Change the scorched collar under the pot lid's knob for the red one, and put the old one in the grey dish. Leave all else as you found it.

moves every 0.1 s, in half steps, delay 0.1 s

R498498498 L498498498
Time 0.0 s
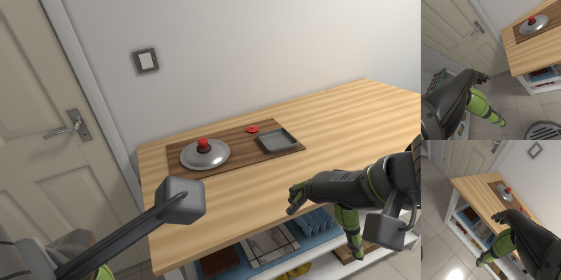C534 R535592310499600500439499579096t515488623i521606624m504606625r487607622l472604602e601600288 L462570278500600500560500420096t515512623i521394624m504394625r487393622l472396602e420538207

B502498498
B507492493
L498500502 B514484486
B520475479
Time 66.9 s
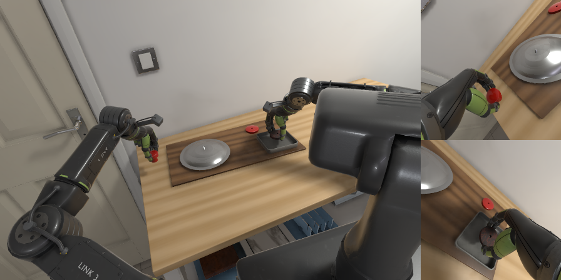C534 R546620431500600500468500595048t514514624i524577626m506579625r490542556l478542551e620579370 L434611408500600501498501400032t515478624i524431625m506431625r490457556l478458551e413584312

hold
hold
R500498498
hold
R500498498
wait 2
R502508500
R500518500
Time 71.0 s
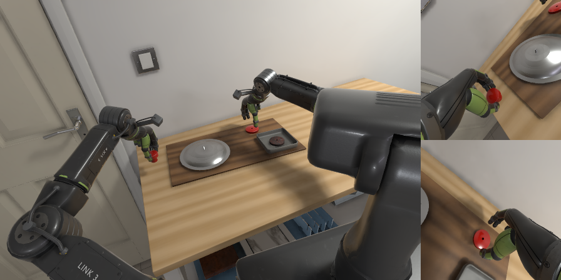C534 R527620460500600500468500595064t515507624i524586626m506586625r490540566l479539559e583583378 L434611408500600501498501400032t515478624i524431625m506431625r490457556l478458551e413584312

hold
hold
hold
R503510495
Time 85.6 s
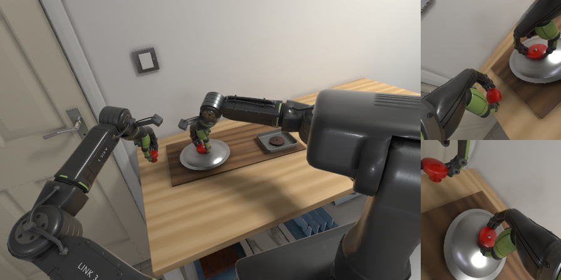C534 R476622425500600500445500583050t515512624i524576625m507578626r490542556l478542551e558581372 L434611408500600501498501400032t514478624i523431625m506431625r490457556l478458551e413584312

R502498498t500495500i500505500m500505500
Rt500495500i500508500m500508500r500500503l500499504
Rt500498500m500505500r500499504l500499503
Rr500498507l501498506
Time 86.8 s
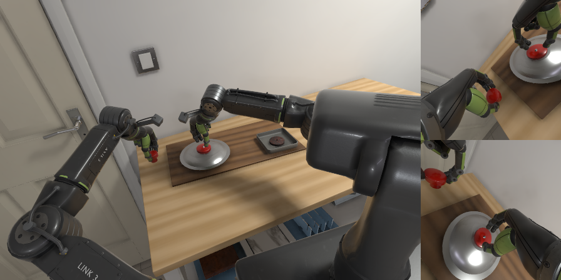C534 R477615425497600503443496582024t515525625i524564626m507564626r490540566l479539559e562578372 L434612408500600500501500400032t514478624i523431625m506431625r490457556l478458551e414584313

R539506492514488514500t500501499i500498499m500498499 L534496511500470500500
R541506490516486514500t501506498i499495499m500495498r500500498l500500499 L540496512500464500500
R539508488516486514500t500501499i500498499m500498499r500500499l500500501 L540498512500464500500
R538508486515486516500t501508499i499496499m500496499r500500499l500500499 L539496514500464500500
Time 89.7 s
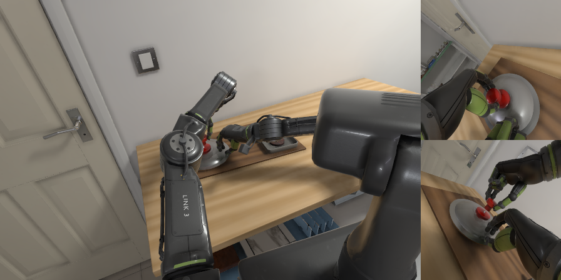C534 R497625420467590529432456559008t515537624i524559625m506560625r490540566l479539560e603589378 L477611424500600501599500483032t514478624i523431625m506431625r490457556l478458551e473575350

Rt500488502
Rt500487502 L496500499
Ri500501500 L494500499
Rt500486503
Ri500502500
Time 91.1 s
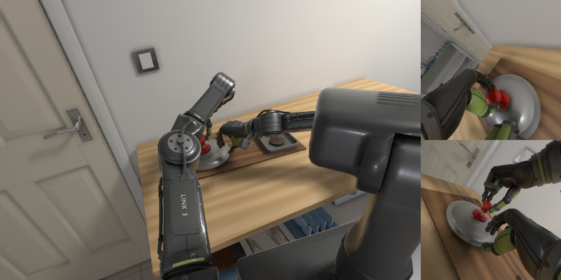C534 R497621421468590528432457560025t515520626i524560625m506560625r490540566l479539560e604586377 L476611425500600501599500483032t514478624i523431625m506431625r490457556l478458551e472575349

R504520497t500512498
R500518498t500509499
R500514498e500502500
R500512498e500500500
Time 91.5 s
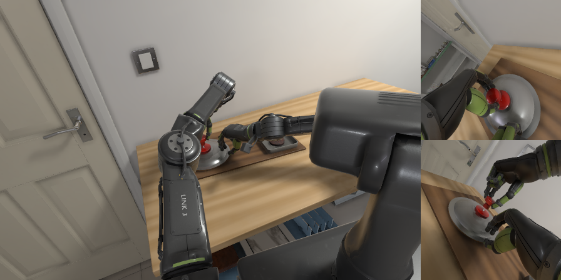C534 R498625421468590528432457560013t515532625i524560625m506560625r490540566l479539560e605589378 L476611425500600501599500483032t514478624i523431625m506431625r490457556l478458551e472575349

Re498508502
hold
hold
hold
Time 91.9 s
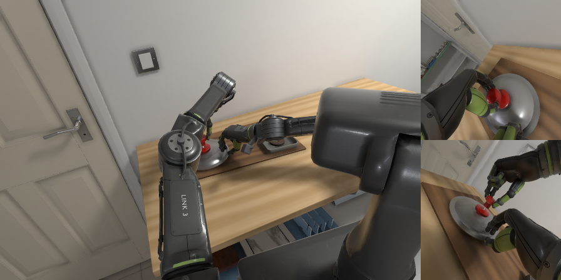C534 R499626420468590528432457560009t515535624i524560625m506560625r490540566l479539560e605589378 L476611425500600501599500483032t514478624i523431625m506431625r490457556l478458551e472575349

Rt501497500
R498508498 L500500498
R498512498t501496501 L500504500500500498500
R498514498 L500508502498500498500
Rt501495502 L498508500
Rt501494502 L498510498
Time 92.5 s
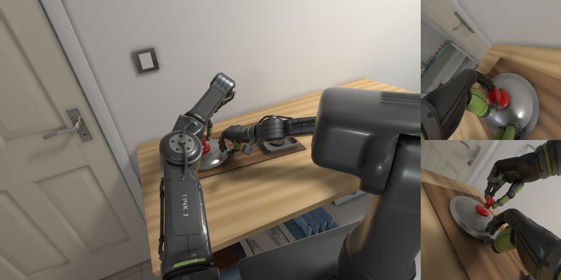C534 R499626420468590529432457559009t515536623i524560625m506560625r490540566l479539560e605589378 L477612425500600500599500483032t514478624i523431625m506431625r490457556l478458551e473575350

Rt501493502 L498510498
Rt501492502 L498508498500506500500
Rt501491502 L500504498500524500500
Rt502491503 L500504500500546500500
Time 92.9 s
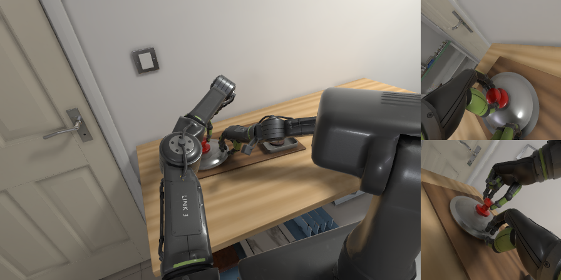C534 R499626420468590529432457559008t514536623i524560625m506560625r490540566l479539560e605589378 L476614425500600500598500482031t514477624i523431625m506431625r490457556l478458551e471576350

Rt502490503 L498504500500566498500
L498504498500582498500
Rt502489502 L498504498502592500500
Rt502489502 L500504498502598500500
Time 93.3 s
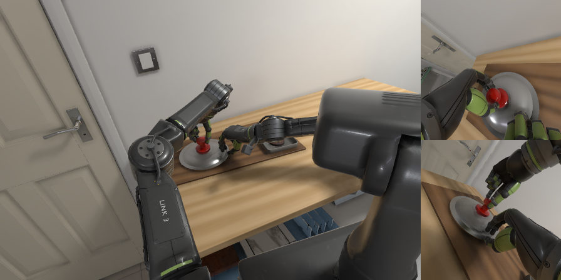C534 R499626420467590529432457559009t515536624i524560625m506560625r490540566l479539560e605589378 L476614425500600500574500433031t514477624i523431625m506431625r490457556l478458551e450573343

Rt502488502 L500504498500600498500
Rt502488503 L498504500500602498500
L498504500500600500500
Rt503488503 L498504498502588500500
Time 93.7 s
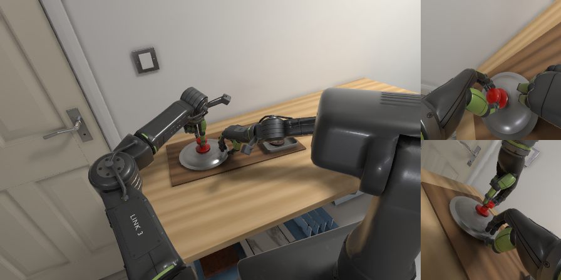C534 R498626421468590529432457559010t514535624i524560625m506560625r490540566l479539560e605589378 L476614425501600499518499402031t514477624i523431625m506431625r490457556l478458551e438577337

Rt503487503 L498504500502552500500
L498504500502518500500
Rt503487503
hold
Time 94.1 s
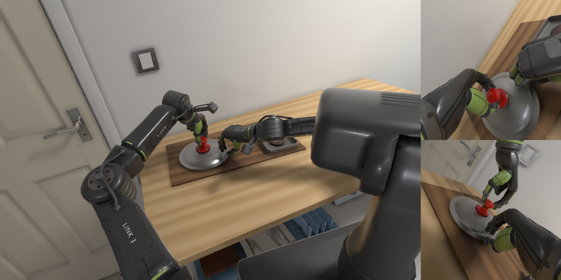C534 R498626421468590529432457559010t515535624i524560625m506560625r490540566l479539560e605589378 L476614425500600500477500403031t515477624i523431625m506431625r490457556l478458551e434582336

Rt503486502 Lt500488497i499507498m500505498
Rt503486502 L498504500500504500500t500496500i500502500m500502500
Rt503485502 L498504500500498500500t500501500i500499500m500499500
L498504498500460500500t500503500i500496500m500496500
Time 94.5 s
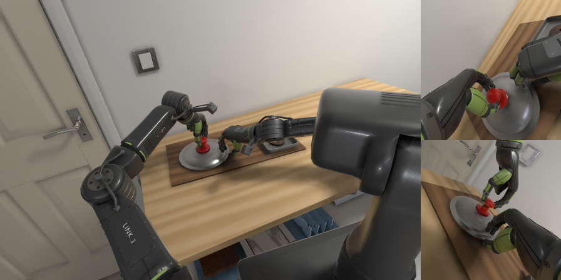C534 R498626421468590529432457559016t516529625i524560625m506560625r490540566l479539560e605589378 L476614425500600500476500403033t515479624i524430625m506431625r490457556l478458551e434582336

Rt502493501i500501501 L500502498498422500500t500505500i500494500m500493500
Rt501494501 L502498498500402500500t500506500i500493500m500492500r500502503l500500503
Rt501497501i500503501 L502496498500394500500t500504500m500495500r500502506l501502505
Rt500507498i500501500m500498499r500500499l500500499 L500496500500390502500t500501500i500498500r500501505l501502506
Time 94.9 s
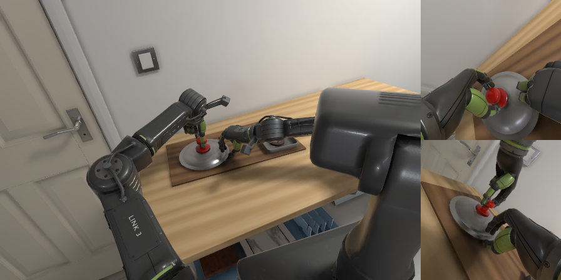C534 R498626421467590529432457559016t516528625i523559625m506560625r490540566l479539560e605589378 L476615425501600499534499406046t515484625i524424625m506423625r490459558l478458552e438577338

Rt500511497i500499499m500497498r500500497l500500497 L500496500498390502500t500494500i500504500m501504500r500501507l501502506
Rm500497499 L502496498498400502500t500493500i500505500m501505500
Rt500509498r500500497 L502496498500412502500i500505500m500505500
Rr500501498l501501498 L500498498500424502500t500495500i500505500m500502500
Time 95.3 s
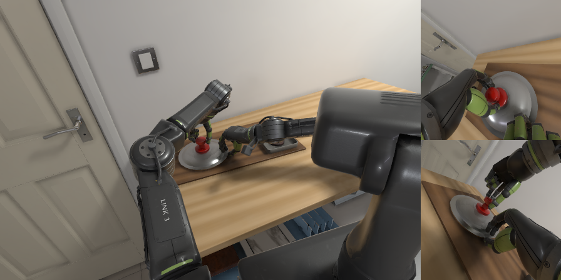C534 R499627421467590528432457560007t515536623i523559624m506557624r490540563l478539557e605590378 L476615425501600500590499457039t515479625i524426625m507425626r490460565l479461559e458574346

L499498496498456500500t500496500i500505500m499500500
Rt501505499i500498500m500499500r500501498l500501498 L501500496498486500500t500496500i500501500
Rt501506498i500497500r500501498l500501498 Lt500500499i499502500m500501500
Rm500499499r500500497l500500498 Lt501494499i499505499m500505499
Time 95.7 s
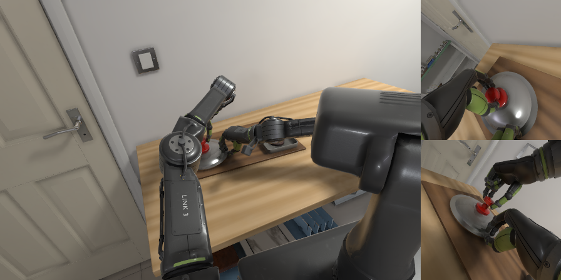C534 R499627421467590529432457560004t515538623i523558624m506557624r490541561l479540555e605590378 L476614425500600500599500484035t515476625i524427626m506425626r490460566l479461559e472576350

Rt501502499i500499500m500501500r499500497l500501498 L499500496500508498500t501488497i499509498m500508498r500500497l500500497
R496510499t500498501m500500501r499501498l500500499 L499500496500538498500t501483496i499511498m500510497
R495514497t500497501i500501500m500501501r500501500 L499500496500568498500r500500497l501500497
R497516496t500496502i500502501m500501501r500500502l501499502 L499500496500584498500t500487497i498509498m500508498r500500497l501499498
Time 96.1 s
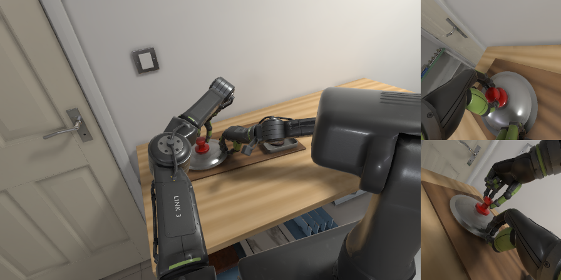C534 R499627421467590529432456559001t515540622i523557624m506557624r490542558l478541553e605590378 L476614425500600500594500465032t516474624i525428626m506427625r490460563l479461557e466575349

Rt500495502m500503500r500499503 L500500498500596498500t500489497i498508498m500507498r500500497l501499498
Rr500499503l501499503 L500500498500606498500t500487497i498509498l500500498
R496516499t500494502r500500503 L498500498500608498500t501485496i499510498m500508498r500500497l500500498
Ri501502501r500500502l500500502 L498502498502606498500t501484496l500500498
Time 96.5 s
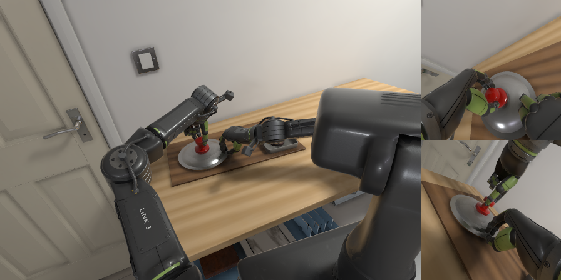C534 R499627420467590529433456559002t515541622i523557624m506559625r490541561l479540556e605590378 L476615425500600499545499411032t515475624i524429625m506427625r491460560l479460554e445574341

Rr500500502 L498502498502600498500r500499498l500499498
Rt501494502l500500501 L498502500502586500500t501488498i499506499m500506499l500500499
L498502500502554500500t500497500i500502500m500502500r500500501l500500501
Rr500500501l500499501 L500502500500514500500t500501500i500498500m500498500
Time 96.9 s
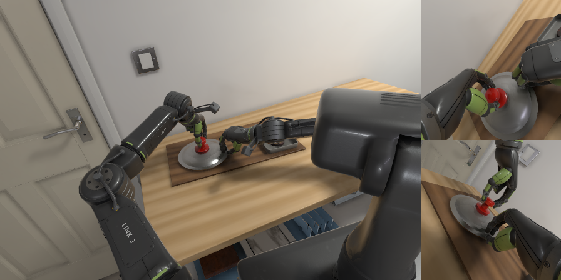C534 R499627421467590529433456559002t515541622i523557624m506560625r490541564l479540557e605590378 L476615424500600500476500403032t515476624i524429626m505428626r491460558l479460553e433583336

L500502502498462498500t500503500i500496500m500496500
L500502502498420498500t500505500i500494500m500494500
L500498500500400500500t501506500i500494500m501494500r500500503l500501502
L500496500500394502500i500497500m501498500r500500504l500501504
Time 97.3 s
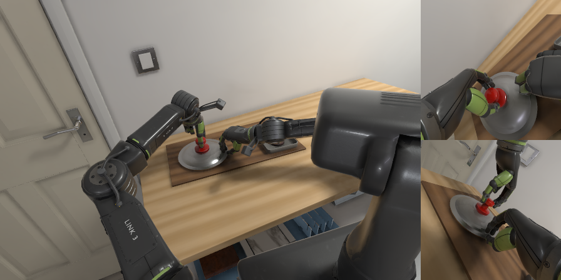C534 R499627421467590529433456559002t515541623i523557624m506560625r490541564l478539558e605590378 L476615424501600499514499401041t515480625i524425626m505423626r491460559l479460554e436579336

L500496500500390502500t500503500
L500496500498390502500t500495500i499504500m500504500r499500505l500500504
L498496500498398502500t500494500i500506500m500506500
L498496500498408502500i500506500
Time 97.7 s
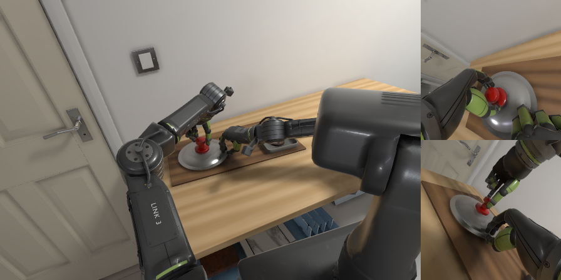C534 R499627421467590529433456559002t515541623i523557624m506560625r490541564l478539558e605590378 L476615425501600500581499442042t515481625i524424626m506423626r490460565l478461558e452574344

L498498498498424502500t500495500i500506500m500506500
L501498496500456500500t500496500i500501500m500500499
Lt500496500m500500499
Lt500498500
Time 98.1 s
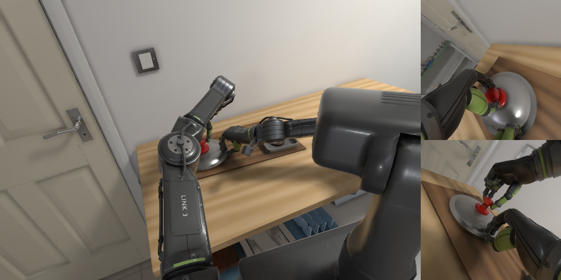C534 R499627421467590529432456559002t515541623i523557624m506560625r490541564l478539558e605590378 L476614425501600500599499483035t515476625i524428626m506424626r490460566l478460559e471576350

Lt500494499i499507499m500506499r500499499
L500500498498506500500t500488497i498510498m500510498r500500497l501500498
L498500498500536500500t501484495i498513497m499512497
L499498496500566500500r500500497l501500497
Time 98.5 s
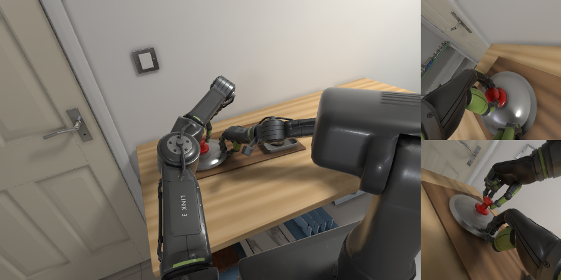C534 R499627421467590529433456559002t515541623i523557624m506560625r490541564l478539558e605590378 L476615425500600500598500478032t515474624i524428626m506425626r490460565l479460558e471576350

L497500494500584498500r500500497
L497500496500596498500i499510498r500500497l501500498
L497500496500606498500r500500497l500500498
L498500498500608498500
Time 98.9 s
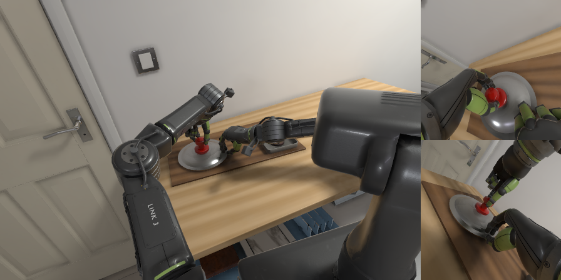C534 R499627421467590529433456559003t515541623i523557624m506560625r490541564l478539558e605590378 L476615424500600499563500422031t516474624i524430625m505427625r490460561l479460556e450573343

L498500498502606498500t500483496m501508498r500499497l500500498
L496500499502600498500
L496500501502586500500t500488497i499506499m501505499r500500498
L496500503502554500500t500496499i500502500m500502500r500501501l500500501
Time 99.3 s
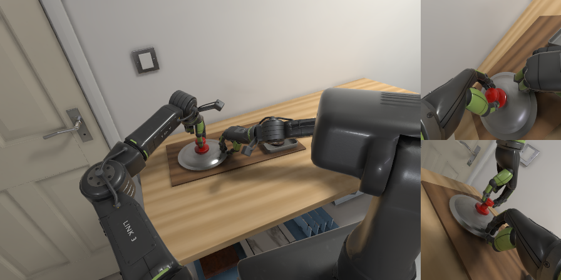C534 R498627421467590529433456559005t515539623i523558625m506560625r490541564l478539558e605590378 L476615424500600500483500401032t516476624i524431625m506427625r490460558l479460553e434581336

R498516498 L498500502500514500500t500501500i500498500m499499500
Rm500498501 L500500500500462500500t500503500i500496500m499496500
Rt500499500m500500501 L500500500500422500500t500505500i500493500m499494500r500500501
L500498500500402500500t500506500i499493500m500494500r500500502l500500502
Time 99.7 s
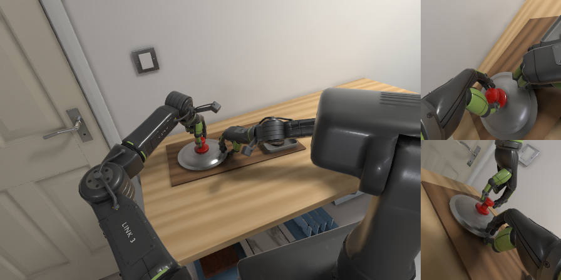C534 R498627421467590529433456559008t515535624i523557624m506559625r490541564l478539558e605590378 L476615424500600500496500400037t515478624i524428626m505425625r490461560l478460554e434581336

L500498500500394500500m501499500l500500503
Rt500499500i500503501m500501500r500500502l500500501 L500498500500390500500i500498500r500500502
L500496500498388502500t500495500i500504500m501504500r500499505l501501504
Ri500504501 L500496500498398502500i500505500m500505500
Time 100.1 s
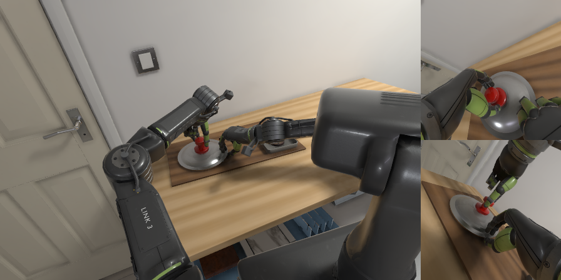C534 R498627421467590529433456559009t515534624i523558624m506560626r490541565l478539559e605590378 L476615425502600500569499427046t515484624i524422626m506422625r490461562l478460557e446574341

L500496498498410502500i500506500m500505500
Ri501505502 L500498498498424502500t499496500i500506500m500501500
Rt500499500 L501500496498456500500t499496500i500501500m500499500
L501500496t500496500
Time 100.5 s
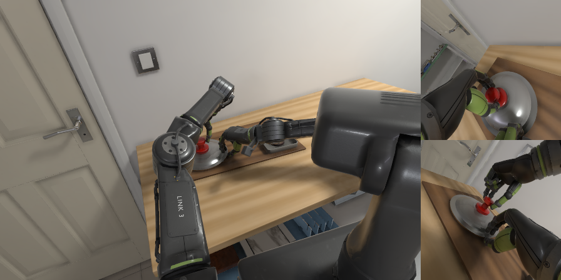C534 R498627420467590529433456559010t515534624i523558624m506560626r490541566l478539559e605590378 L476614425500600500598500481037t515477624i524427626m506424626r490460566l479461560e468575349

Ri501506502 Lt500496500
Lt500496500
L499500496500508500500t500500499i499503500
Ri502507502 L497500496500536500500t500494499i499506499m500505499r500500499l500499499
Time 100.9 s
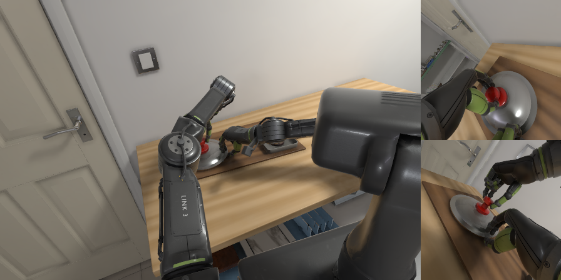C534 R498627420467590529433456559010t515534624i523558625m506560626r490541566l478539559e605590378 L476614425500600500598500483034t515474625i524425626m506423626r490460566l479461560e471576350

L497500496500566500500t501488497i499510498m500508498r500500497l501500497
Ri502507502 L497500496500584498500t501483495i499512497m500510497
L498500498500596498500t501486496i499509498m500507498r500500497l501500497
Ri501508502 L498502498500604498500t501485496i499510498m500507498r500500497l501500497
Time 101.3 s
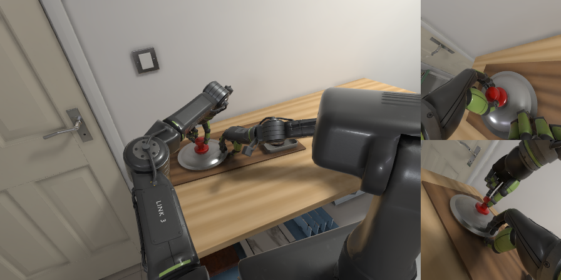C534 R499627420467590529433456559011t515534624i524559625m506560626r490541566l478539559e605590378 L476615424500600500577500436032t515473624i524427625m506426625r490460563l479461557e455573345

L499502496500608498500t501489498i499507499m500505499r500500497
L500502498502606498500t501488497r500500497l500500498
L498502498502598498500t501487496i499508498m500506498r500500497l500500498
Rt500499501i502508503 L498502500502586500500t501490498i499506499m500505499r500500498
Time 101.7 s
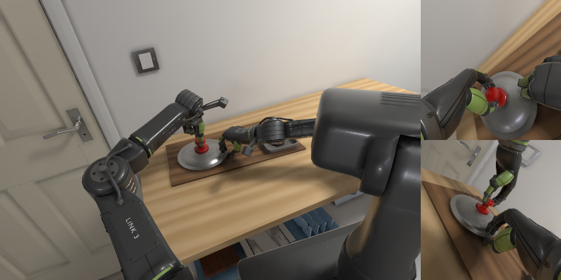C534 R499627420467590529433456559011t515534624i523559625m506560626r490541566l478539559e605590378 L476615424500600500508500400032t514473624i524428625m506425625r491460560l479461555e437578336

L500502502500554500500t501497500i500502500m500501500r500500501l501500500
L500502500500514500500t501501500i500498500m500498500l500500501
Ri502508502 L502502500500462500500t501502500i500495500m500496500
L500502500498422500500t501506500i500493500m500494500r500500501l500500501
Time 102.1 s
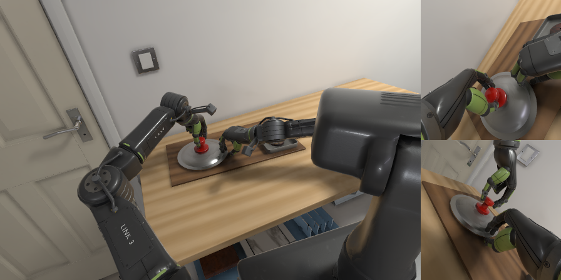C534 R499627420467590529433456559011t515534625i524561626m506560626r490541566l478539559e605590378 L475615424500600500480500402035t514475624i524427625m506424625r491460560l479461554e433582335

Ri501505500 L500498500498402500500t501508500i500496500m500494500r500500502l500500502
Rt500496501i500502500 L500496500500392500500m501497500r499499504e567456528
Ri499500500 L500496500500388502500l500500502
Rt500494501i499499500 L498496500500388502500t500495500i499504500m501500500r499500504l500500504
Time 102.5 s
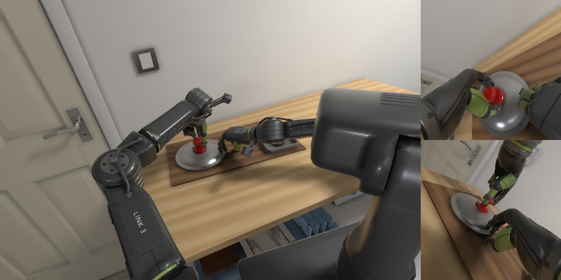C534 R498627420467590529432457559012t515536624i525566627m506560626r490541566l478539559e605590378 L476615424501600500552499415048t515483624i524422625m506417625r490460563l479461556e441575339

Ri499497499 L500496500498398502500t500495500i499505500l500500503
Rt500493501i499497499 L500496498498406502500i499500500m499500500
Ri500496498 L499496496498424502500t500496500i500498500
Rt500492502i500497499 L499498496498458502500
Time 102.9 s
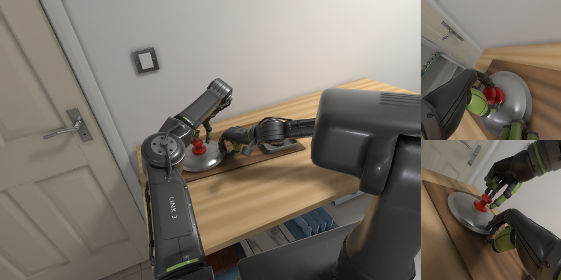C534 R498627420467590528432457559010t515536623i524563626m506560626r490541566l478539559e605590378 L476615425501600500597499477043t515478624i524423625m506416625r490460566l478461559e468575349

L497498496500486500500t500497500
Rt500491502i500499500 Lt500497500
Lt500497500
Rt501490502 Lt500497500
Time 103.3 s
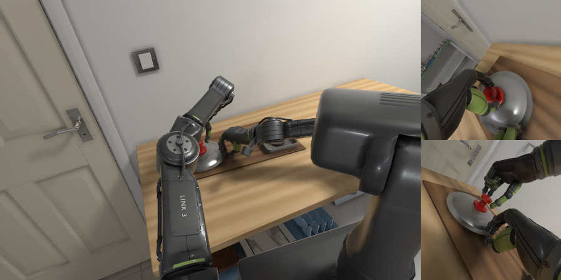C534 R498627420468590529432457559009t515536623i524561625m506560626r490541566l478539559e605590378 L476615424501600500599499484040t515474624i524423625m506416625r490460566l478461559e470575349

Lt500497500
Rt501489502 L502500498
Lt500497500
Rt500488503
L500498498t499497500
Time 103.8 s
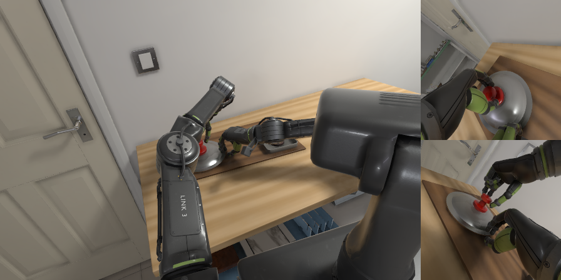C534 R498627421468590529432457559010t515535623i524560625m506560626r490541566l478539559e605590378 L476615424501600500599499483036t516470624i524422625m506416625r490460566l478461559e470575349

hold
Rt500488503 Lt500498500
Rt500487503 Lt500498500
Lt500501500i500502500
Lt501496498i500504499m500504499r500499498l501500499
Rt501486502 Lt501490496i499507499m500507499r500500497l501500497
Lt501486495i499508499m500509499
Lt501491497i499505499m500507499r500500497
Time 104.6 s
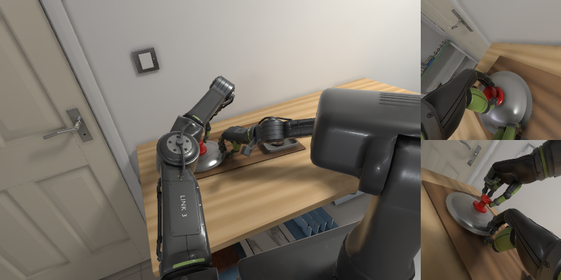C534 R498627421467590529432457559010t515535624i524560625m506560626r490541566l478539559e605590378 L476615424501600500599499483029t516465623i524425625m506417625r490460564l479461558e471575349

R500512498t500485502 Lt500493498m500505499l501500499
R500502498 Lt500498500i500501500m500501500r500499500l501500500
R500490498 Lt500501500i500498500m500498500r500500502l500500501
R499478496 Lt500503500i500496500m500496500
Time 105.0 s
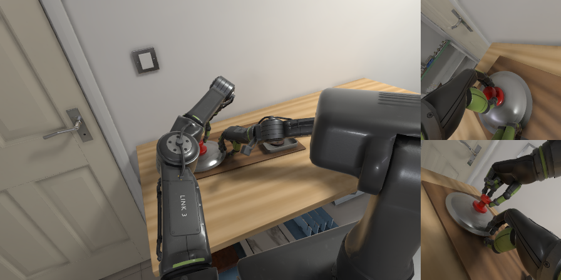C534 R498626421468590528432457560014t515531625i524560625m506560626r490541566l478539559e605590378 L476615425501600500599499483030t515466623i524425625m506417625r490460563l479461556e470575349

R495470495 Lt500505500i500494500m500495500
R483472493t500505500e482476499 Lt500522501i500490500m500490500r500500501l500500501
R470480490t500511499 Li500494500m500495500r500500501l500500502
R472498490t500512498 Li500498500m500501500
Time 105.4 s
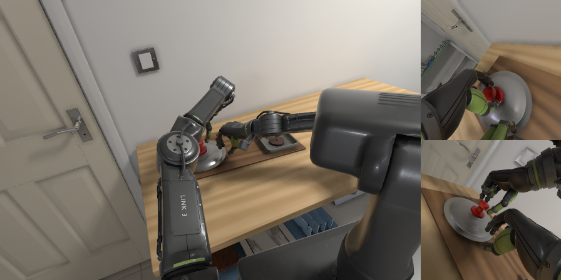C534 R496622420468590528432457560022t515523626i524560625m506560626r490541566l478539559e603586377 L476615425501600500599499483049t515478624i524417625m506409625r490460565l478461558e470575349

R481514493 Lt500507500m500507500r500500501
R491520497 Lt500504500m500508500
R495518497m500501500 Lt500502500i500502500r500500501
R499516496 L499498494500498500500t501500500i500501500m501500500
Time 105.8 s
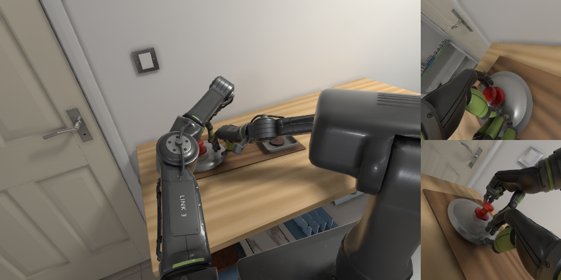C534 R492624419468590528432457560011t515534624i524560625m506559625r490541566l478539559e599587378 L476615425501600500599499483056t515487624i524417625m506415625r490460566l478461559e470575349

R499518496 L493498493t500501500i500502500m500502500
L489500494500496500500m500503500
R498516500t501496502 L487500494500494500500m500503500
Ri500499500 L489500492
